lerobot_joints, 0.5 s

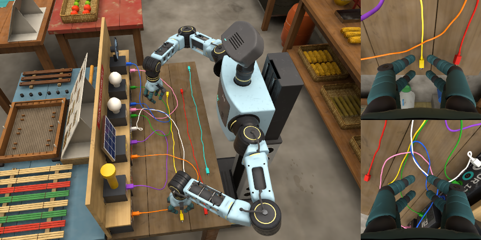R joints 66 63 -67 122 82 -96 21, 406 -229 125, 1 1 -100, 81 58 1, 22, tips 18 -19 131, 19 19 131, -19 19 131, -19 -19 131. L joints 94 93 -109 132 79 -79 41, 330 340 69, 0 0 -100, -100 -2 0, 21, tips 19 19 131, 19 -19 131, -19 -19 131, -19 19 131. Torso joints 655. Base. Camera 372 789 1229, -6 -61 -79, -100 10 0
{"right_j1.pos": 66.4, "right_j2.pos": 62.6, "right_j3.pos": -67.2, "right_j4.pos": 121.7, "right_j5.pos": 81.5, "right_j6.pos": -96.2, "right_j7.pos": 20.9, "right_grip.pos": 19, "right_thumb_x.pos": 18.4, "right_thumb_y.pos": -18.6, "right_thumb_z.pos": 130.9, "right_index_x.pos": 18.6, "right_index_y.pos": 19.2, "right_index_z.pos": 130.7, "right_middle_x.pos": -18.6, "right_middle_y.pos": 18.9, "right_middle_z.pos": 131.1, "right_ring_x.pos": -18.6, "right_ring_y.pos": -19.2, "right_ring_z.pos": 130.7, "left_j1.pos": 93.5, "left_j2.pos": 92.7, "left_j3.pos": -109.1, "left_j4.pos": 131.9, "left_j5.pos": 79.4, "left_j6.pos": -78.6, "left_j7.pos": 41.3, "left_grip.pos": 19, "left_thumb_x.pos": 18.8, "left_thumb_y.pos": 19.0, "left_thumb_z.pos": 131.4, "left_index_x.pos": 18.6, "left_index_y.pos": -18.6, "left_index_z.pos": 131.1, "left_middle_x.pos": -18.6, "left_middle_y.pos": -19.2, "left_middle_z.pos": 131.0, "left_ring_x.pos": -18.6, "left_ring_y.pos": 18.7, "left_ring_z.pos": 131.1, "t1.pos": 655.3, "forward.pos": 0.0, "left.pos": 0.0, "turn_left.pos": 0.0}

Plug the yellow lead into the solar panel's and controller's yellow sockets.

{"right_j1.pos": 60.7, "right_j2.pos": 80.4, "right_j3.pos": -65.7, "right_j4.pos": 129.8, "right_j5.pos": 83.3, "right_j6.pos": -89.1, "right_j7.pos": 35.9, "right_grip.pos": 20, "right_thumb_x.pos": 18.3, "right_thumb_y.pos": -17.8, "right_thumb_z.pos": 131.0, "right_index_x.pos": 18.6, "right_index_y.pos": 19.5, "right_index_z.pos": 130.6, "right_middle_x.pos": -18.6, "right_middle_y.pos": 18.8, "right_middle_z.pos": 131.2, "right_ring_x.pos": -18.6, "right_ring_y.pos": -19.1, "right_ring_z.pos": 130.8, "left_j1.pos": 93.5, "left_j2.pos": 92.7, "left_j3.pos": -109.1, "left_j4.pos": 131.9, "left_j5.pos": 79.4, "left_j6.pos": -78.6, "left_j7.pos": 41.3, "left_grip.pos": 19, "left_thumb_x.pos": 18.8, "left_thumb_y.pos": 19.4, "left_thumb_z.pos": 131.3, "left_index_x.pos": 18.6, "left_index_y.pos": -19.1, "left_index_z.pos": 131.4, "left_middle_x.pos": -18.6, "left_middle_y.pos": -19.2, "left_middle_z.pos": 131.0, "left_ring_x.pos": -18.6, "left_ring_y.pos": 18.6, "left_ring_z.pos": 131.1, "t1.pos": 655.3, "forward.pos": 0.0, "left.pos": -0.1, "turn_left.pos": 0.0}
